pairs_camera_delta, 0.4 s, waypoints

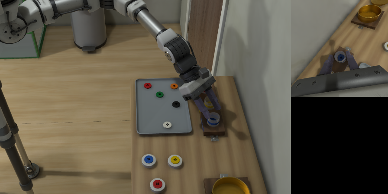R 213 43 1220, 52 84 16, -70 52 -49, 40. Base. Camera 975, 0 -70 -72

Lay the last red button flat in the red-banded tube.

position x=-116 y=-79 z=+65 rotation rx=+1.0 ry=+1.7 rz=+3.1
